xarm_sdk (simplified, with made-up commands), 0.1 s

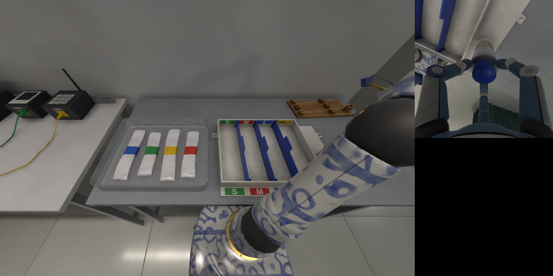R 331 -369 232, 0 3 -100, 0 -100 -3, 51, tips 0 -33 146, 29 17 146, -28 16 146. Base. Head 0 52. Camera 16 151 569, 62 0 -78, 0 -100 0
arm.set_servo_cartesian([331.2, -369.3, 231.9, -178.5, -0.1, 0.1])
arm.set_gripper_position(303)
arm.move_thumb(0.0, -33.3, 145.9)
arm.move_index(28.9, 17.3, 145.9)
arm.move_middle(-28.5, 16.4, 146.1)
base.move(0.0, 0.0, 0.0)
head.move(0.0, 51.6)

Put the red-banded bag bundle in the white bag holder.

arm.set_servo_cartesian([331.0, -369.4, 231.8, -178.5, -0.1, 0.0])
arm.set_gripper_position(339)
arm.move_thumb(0.0, -36.7, 146.5)
arm.move_index(31.6, 18.9, 146.6)
arm.move_middle(-31.0, 18.1, 146.8)
base.move(-0.1, -0.1, 0.0)
head.move(-0.1, 51.5)
